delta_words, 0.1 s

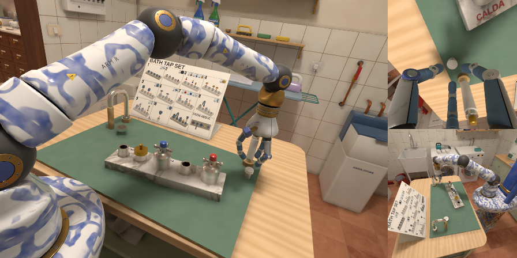R 234 352 566, 0 100 0, -28 0 96, 40, tips 0 -28 146, 24 14 147, -24 14 146. Base. Camera 440, 6 44 90, 99 -13 0

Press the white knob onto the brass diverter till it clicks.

R down 23 near 1 tipaway 0i500501500m500500500
